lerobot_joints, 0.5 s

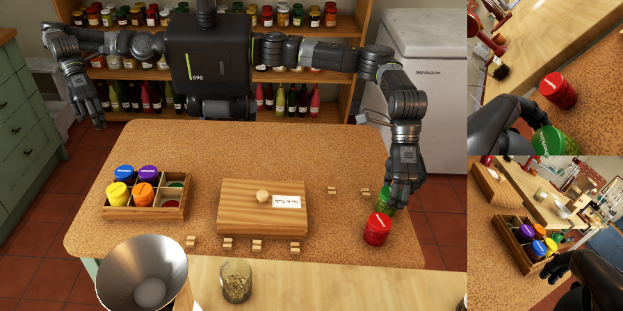R joints 45 97 -17 131 102 -52 7, 400 -282 994, 17 12 -98, 81 55 21, 63, tips 15 8 125, 24 85 126, 7 86 126, -10 40 66, -22 39 60. L joints 104 74 -87 76 86 -61 5, 570 526 922, 0 0 -100, -100 -3 0, 45, tips 15 -15 124, 23 -75 125, 6 -76 125, -9 -40 61, -21 -39 55. Torso joints 190. Base. Camera 1209 225 1590, -75 -10 -66, -11 99 -3
{"right_j1.pos": 45.3, "right_j2.pos": 96.7, "right_j3.pos": -17.2, "right_j4.pos": 131.2, "right_j5.pos": 101.9, "right_j6.pos": -52.0, "right_j7.pos": 7.2, "right_grip.pos": 65, "right_thumb_x.pos": 15.2, "right_thumb_y.pos": 7.8, "right_thumb_z.pos": 124.6, "right_index_x.pos": 24.2, "right_index_y.pos": 85.0, "right_index_z.pos": 125.5, "right_middle_x.pos": 6.7, "right_middle_y.pos": 85.8, "right_middle_z.pos": 125.8, "right_ring_x.pos": -9.9, "right_ring_y.pos": 39.9, "right_ring_z.pos": 65.6, "right_little_x.pos": -21.6, "right_little_y.pos": 38.9, "right_little_z.pos": 59.6, "left_j1.pos": 104.2, "left_j2.pos": 73.7, "left_j3.pos": -86.9, "left_j4.pos": 76.4, "left_j5.pos": 86.4, "left_j6.pos": -61.3, "left_j7.pos": 4.8, "left_grip.pos": 47, "left_thumb_x.pos": 15.3, "left_thumb_y.pos": -15.2, "left_thumb_z.pos": 124.4, "left_index_x.pos": 23.3, "left_index_y.pos": -75.3, "left_index_z.pos": 125.4, "left_middle_x.pos": 6.1, "left_middle_y.pos": -75.9, "left_middle_z.pos": 125.1, "left_ring_x.pos": -9.5, "left_ring_y.pos": -40.2, "left_ring_z.pos": 60.7, "left_little_x.pos": -20.9, "left_little_y.pos": -39.4, "left_little_z.pos": 54.7, "t1.pos": 190.0, "forward.pos": 0.0, "left.pos": 0.0, "turn_left.pos": 0.0}

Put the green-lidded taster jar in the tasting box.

{"right_j1.pos": 45.3, "right_j2.pos": 96.9, "right_j3.pos": -17.3, "right_j4.pos": 131.2, "right_j5.pos": 101.9, "right_j6.pos": -51.8, "right_j7.pos": 7.2, "right_grip.pos": 65, "right_thumb_x.pos": 15.2, "right_thumb_y.pos": 7.9, "right_thumb_z.pos": 124.7, "right_index_x.pos": 24.2, "right_index_y.pos": 85.2, "right_index_z.pos": 125.5, "right_middle_x.pos": 6.6, "right_middle_y.pos": 86.2, "right_middle_z.pos": 125.8, "right_ring_x.pos": -9.9, "right_ring_y.pos": 40.0, "right_ring_z.pos": 65.2, "right_little_x.pos": -20.6, "right_little_y.pos": 39.1, "right_little_z.pos": 59.8, "left_j1.pos": 105.7, "left_j2.pos": 73.3, "left_j3.pos": -86.0, "left_j4.pos": 75.9, "left_j5.pos": 86.3, "left_j6.pos": -63.7, "left_j7.pos": 4.6, "left_grip.pos": 32, "left_thumb_x.pos": 17.3, "left_thumb_y.pos": -48.0, "left_thumb_z.pos": 116.3, "left_index_x.pos": 21.7, "left_index_y.pos": -59.6, "left_index_z.pos": 122.2, "left_middle_x.pos": 6.2, "left_middle_y.pos": -59.1, "left_middle_z.pos": 120.2, "left_ring_x.pos": -10.4, "left_ring_y.pos": -41.9, "left_ring_z.pos": 55.9, "left_little_x.pos": -21.3, "left_little_y.pos": -41.3, "left_little_z.pos": 50.7, "t1.pos": 190.0, "forward.pos": 0.0, "left.pos": 0.0, "turn_left.pos": 0.0}
